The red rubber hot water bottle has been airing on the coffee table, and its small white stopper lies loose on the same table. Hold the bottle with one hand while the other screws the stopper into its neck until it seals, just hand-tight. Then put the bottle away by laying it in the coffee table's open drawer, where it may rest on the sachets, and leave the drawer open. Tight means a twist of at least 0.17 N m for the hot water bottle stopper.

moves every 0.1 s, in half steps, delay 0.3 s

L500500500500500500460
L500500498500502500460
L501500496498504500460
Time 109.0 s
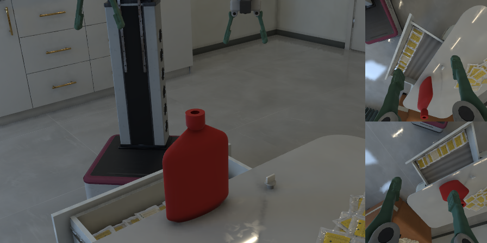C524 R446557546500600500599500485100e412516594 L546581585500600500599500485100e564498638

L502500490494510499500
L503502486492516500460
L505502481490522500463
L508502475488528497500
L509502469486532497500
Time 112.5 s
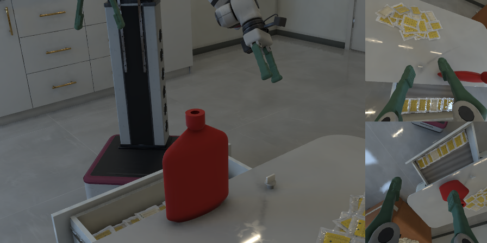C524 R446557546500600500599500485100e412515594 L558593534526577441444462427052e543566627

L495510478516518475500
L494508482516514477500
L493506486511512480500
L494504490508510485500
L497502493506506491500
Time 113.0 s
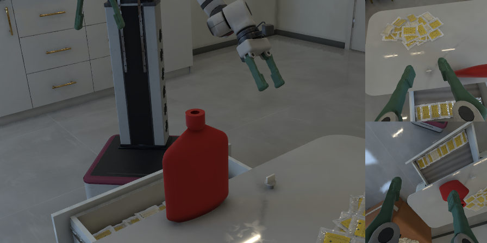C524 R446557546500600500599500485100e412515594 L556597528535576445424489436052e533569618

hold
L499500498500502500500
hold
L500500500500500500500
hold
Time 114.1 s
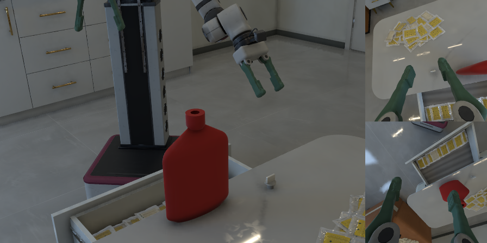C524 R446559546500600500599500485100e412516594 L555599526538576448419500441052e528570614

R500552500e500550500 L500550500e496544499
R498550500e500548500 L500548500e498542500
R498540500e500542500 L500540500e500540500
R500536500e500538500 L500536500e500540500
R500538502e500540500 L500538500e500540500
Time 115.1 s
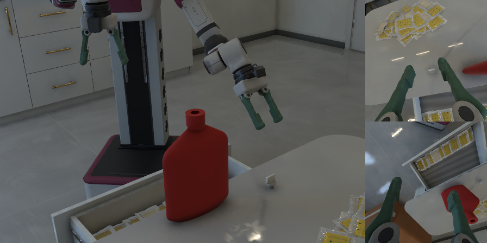C524 R446582546500600500599500485100e412540594 L555623526538576448419500441052e527592614

R500538500e500538500 L500538500e500540498
R500538500e500540500 L500538500e500540498
R498538500e500540500 L500538500e500540500
R498538500e500540500 L500538500e500540500
R500542500e500542500 L500542500e500542500
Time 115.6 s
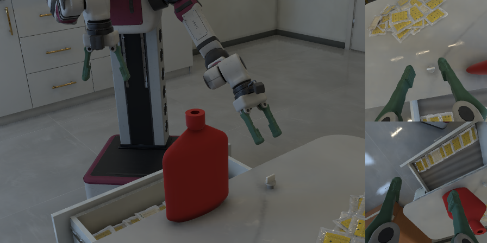C524 R446593546500600500599500485100e412550594 L555634526538576448419500441052e527603614

R500542500e500542500 L500542500e500542500
R500542502e500544500 L500542500e500542500
R500540502e500542500 L500540500e500542500
R500536500e500538500 L500536500e500540498
R500528500e500530500 L500528500e504536499
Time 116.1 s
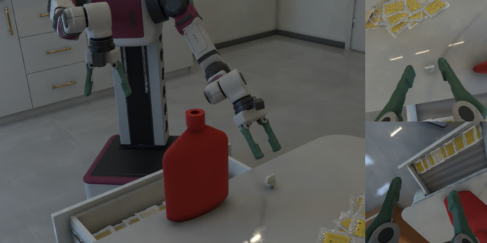C524 R446605546500600500599500485100e412562594 L555645526538576448419500441052e527615614

R500518500e500520500 L500518502e502526499
hold
hold
hold
L500502500
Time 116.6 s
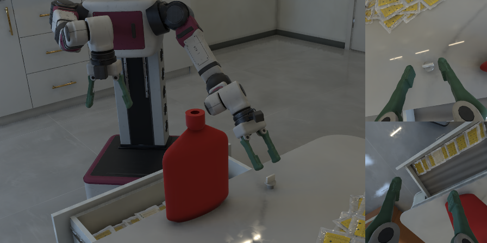C524 R446612546500600500599500485100e412571594 L555653526538576448419500441052e528625614

R500502500
L500502500500500500494
L500504498
L503510495
L506518491
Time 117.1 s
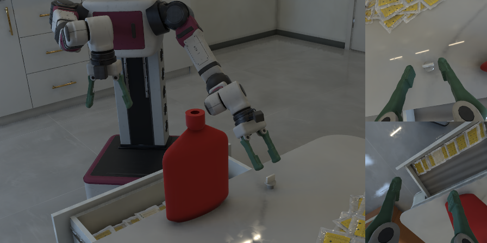C524 R446612546500600500599500485100e412571594 L555653526538576448419500441052e528625614

L509526490
L509534488
L509536488
L506528491
L506522493
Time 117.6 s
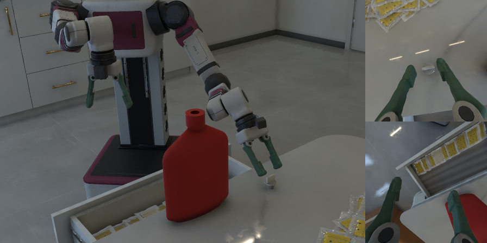C524 R446612546500600500599500485100e412571594 L557658523538576448419500441046e527625612

L503514495
L503508497
hold
hold
L500500502500500500482
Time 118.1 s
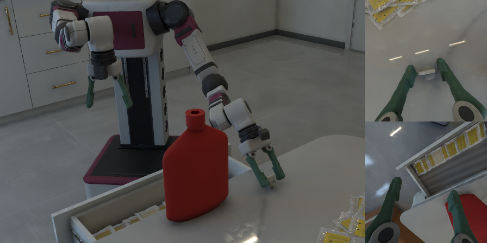C524 R446612546500600500599500485100e412571594 L559664521538576448419500441046e524624610

hold
hold
hold
hold
hold
hold
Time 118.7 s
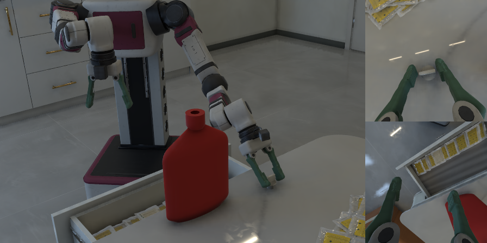C524 R446612546500600500599500485100e412571594 L559665521538576448419500441037e524624610

L500494500
L498488500
L495474497
L491460494500502500500
L481442492500504500500
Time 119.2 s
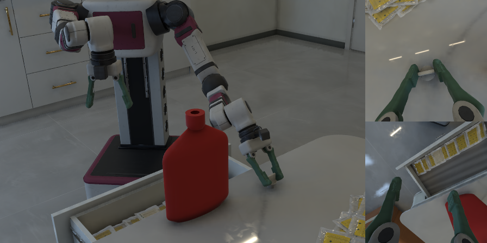C524 R446612546500600500599500485100e412571594 L559664521538576448419500441031e524624610

L474428490500506500500
L464418488502508500500
L457410484502512500500
L453406483500512500500
L451404482500512500500
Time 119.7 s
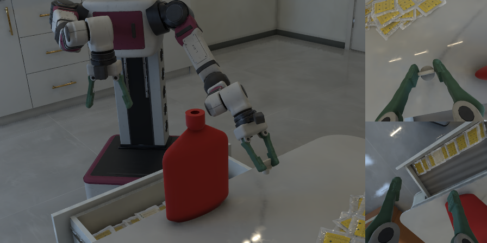C524 R446612546500600500599500485100e412571594 L554649519536576446417500444031e526622608

L449404482502512500500
L451406482502512500500
L449408482500512500500
L447408482500512500500
L443410481500512500500
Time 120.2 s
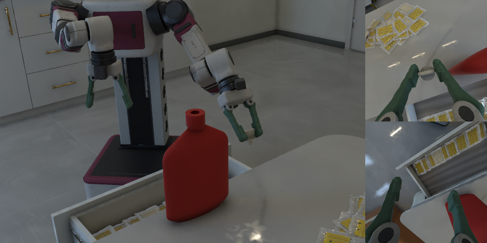C524 R446612546500600500599500485100e412571594 L540623515530576443411500454031e524615600

L441416480500512500500
L437428479500512500500
L434440476500510500500
L432456476500508500500
L433468478500506500500
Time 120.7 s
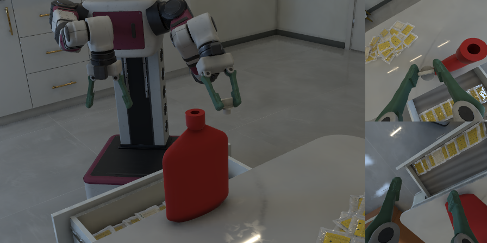C524 R446612546500600500599500485100e412571594 L525599509523576439407500464031e515602587

L440482482498504500500
L452492485
L465498490
L479500495
L490500498
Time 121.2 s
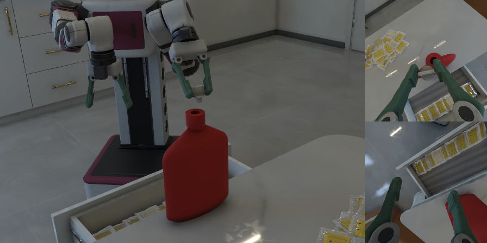C524 R446612546500600500599500485100e412571594 L507590504520576438405501470031e500592580

hold
L500500500
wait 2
L501500496500502500500
L505500489500504500500
L506500481500508500500
L510504476500512500500
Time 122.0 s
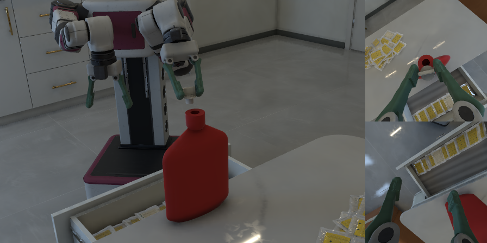C524 R446612546500600500599500485100e412571594 L503590502520576438405500470031e496591579

L510508476500512500500
L509508479500508500500
L505510487498506500500
L501514494
L500516498
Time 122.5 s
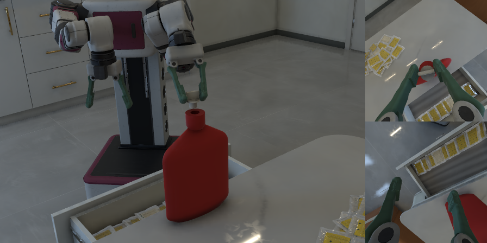C524 R446612546500600500599500485100e412571594 L505591497515576437402501478031e498588578

L500514500
L500510500
hold
L500502502
hold
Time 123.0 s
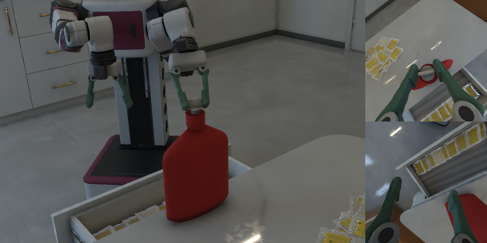C524 R446612546500600500599500485100e412571594 L506595495513576436402501480031e499590579

hold
hold
L500502498502500500537
hold
hold
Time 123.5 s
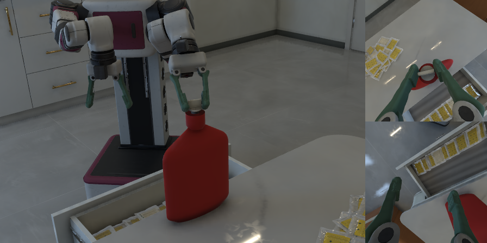C524 R446612546500600500599500485100e412571594 L506595495513576436402500480031e499591579

hold
hold
hold
hold
hold
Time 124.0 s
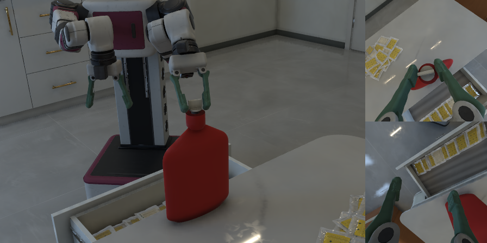C524 R446612546500600500599500485100e412571594 L506596495513576437402500480040e499590579

hold
hold
L500500500498500500500
L500500500494500499500
L500504500490500498500
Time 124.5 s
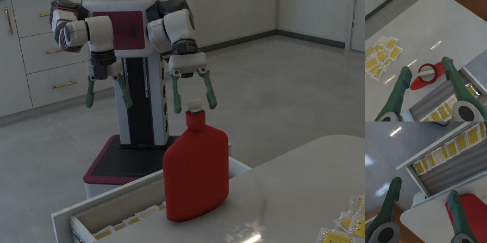C524 R446612546500600500599500485100e412571594 L506596495513576437402500480068e499590579

L500506498486498497500
L501510496481498494500
L501512494473498492500
L503512497469496493500
L505512497467496492500
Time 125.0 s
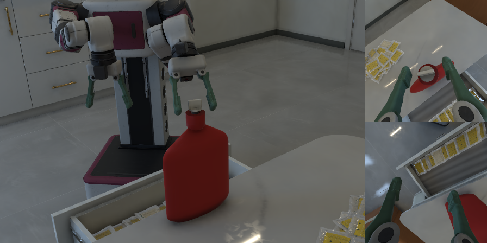C524 R446612546500600500599500485100e412571594 L506597495515570430402501480068e499595581

L502512499465496492500
L504512499465496492500
L504510499465496492500
L506510499463494491500
L508508500465494492500
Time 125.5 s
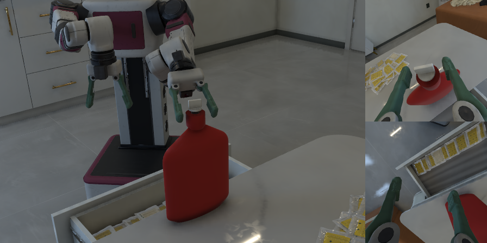C524 R446612546500600500599500485100e412571594 L507600494522545413403501476068e499610589

L506508501467496492500
L500508502469498491500
L494510501475500492500
L492510500483502494500
L494508501489504495500
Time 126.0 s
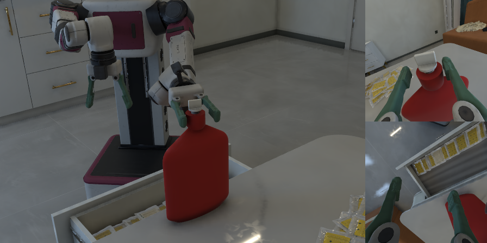C524 R446612546500600500599500485100e412571594 L509602494529513405404500471068e498622598

L496504501
hold
hold
hold
L500500500500500500460
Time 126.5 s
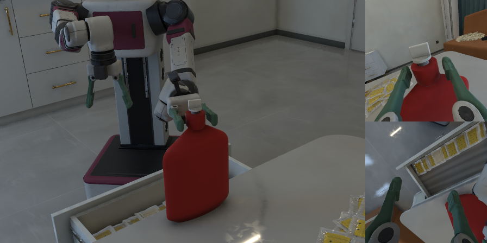C524 R446612546500600500599500485100e412571594 L507604494527501404404501473068e499626602

L500500500500500500460
L500498500500500500460
hold
L500498500500500500460
L500500500500500500460
L500500500500500500460
L500500500500500500490
L502500500500500500490
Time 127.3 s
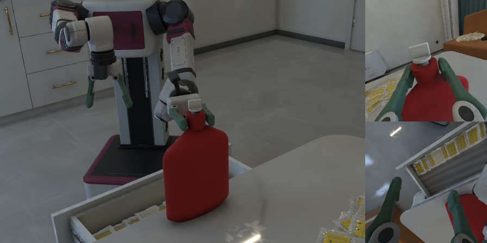C524 R446612546500600500599500485100e412571594 L507604494527501404404500473047e499626602

L502500500500500500490
hold
hold
L500496500
L500488500
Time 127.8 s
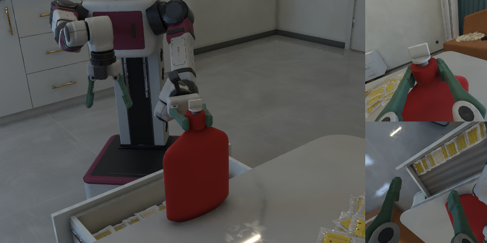C524 R446612546500600500599500485100e412571594 L507604494527501404404500473042e499626602

L500476502498500500500
L497462505494500501500
L492454508490502500500
L487450511486506499500
L482450516480510497500
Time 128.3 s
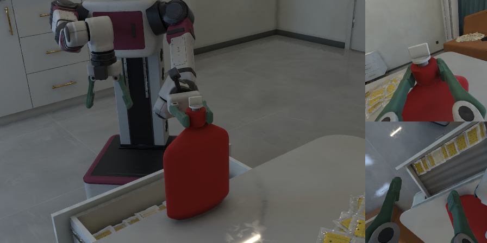C524 R446613546500600500599500485100e412571594 L507601494527500404404500473042e499625602

L476454525475512494500
L468460532473516492500
L461466534474520490500
R500498500 L455472537476524486500
R500494498499498496500 L452478538479528483500
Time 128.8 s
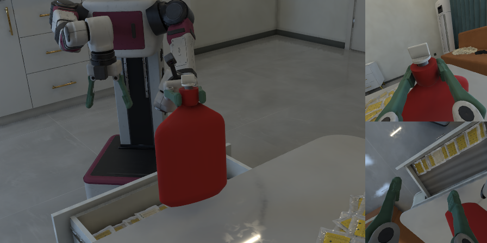C524 R446613546500600500599500485100e412571594 L502589499519483403402499481042e500626603

R501486494496494491500 L452484538484528480500
R502478490493492486500 L451490536489528477500
R501470486492490480500 L451492536491528475500e539502517
R500462484489486475500 L451496536494528474500e540500513
R497454485485482474500 L451500534498526473500e545494510
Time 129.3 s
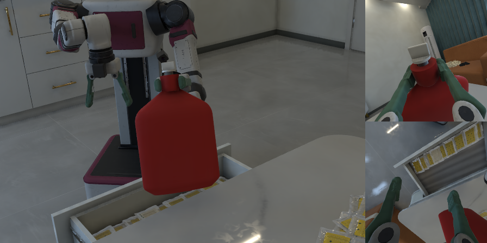C524 R446610545505600498599495488100e411571594 L490584509493464407401511504042e505631611

R495450487484482474500 L453502534500524471500e548488507
R492446490484480474500 L455508533503524468500e544488504
R489446493481480475500 L455512533506522466500
R491448496479480477500 L454516532508520467500
R492450500480480479500 L455520533512516468500
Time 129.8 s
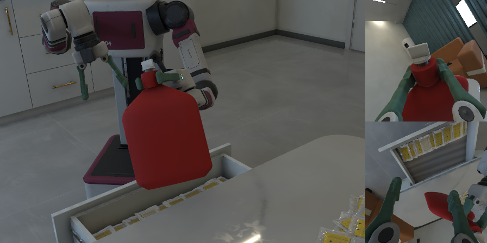C524 R445598540529595488596472505100e403574592 L476585518462468413410535526042e516631614

R501458502481482483500 L457526533515512469500
R518468500485484486500 L464532533517508471500
R533480497488488489500 L473530529518502475500
R542490497493492494500 L485526521517496481500
R538498496497496497500 L492518515511494488500
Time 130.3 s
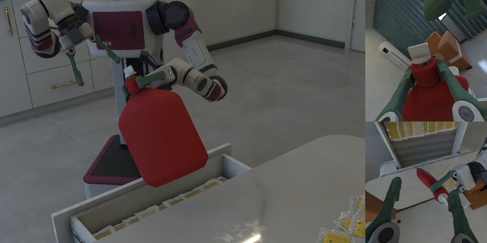C524 R444585540549584479586457529100e394576592 L465592526444493417428554543042e524627614

R531500497 L498510510508494494500
R519502498 L499506506505496497500
R508502500
hold
hold
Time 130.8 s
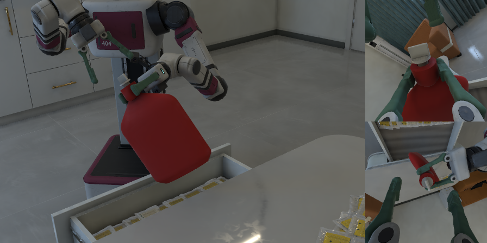C524 R454584539554581478582455536100e399575592 L462598531448510415433557547042e524627614

L500498502499500498500
hold
R500498502
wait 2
R500498502502504500460
R500498502504508499460
R500500500509514496460
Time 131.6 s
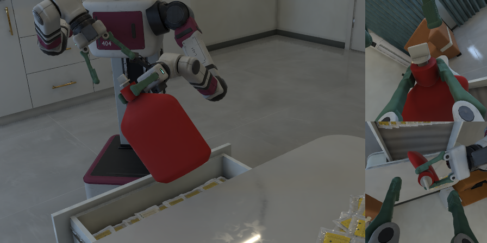C524 R454584539554581478582455535100e399575592 L462599531448510415433557547042e524627614

R500500500513520495500
R500500500516524493460 L500498500
R502500500518528492460
R502502500518530492460
R502502500518528492465
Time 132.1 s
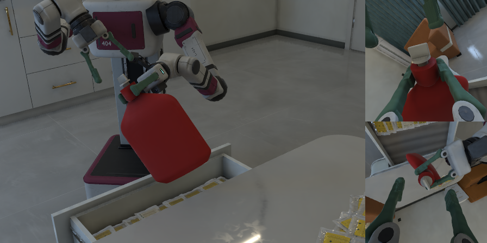C524 R454584538553582478584450521085e399574592 L462599531448510415433557547042e524627614

R500500502520528492500
R500500502520530492500
R502500500518530492500
R502502500518528492500
R500502500518530492500
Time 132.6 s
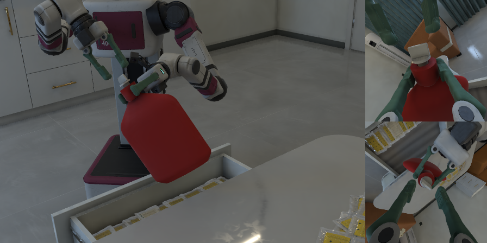C524 R455584538553582478581443487040e400574592 L462599531448510415433557547042e524627614

R500500500518530492500
R502500500520530492500
R502502500520528492500
R502502500518528492500
R500500500518530492500
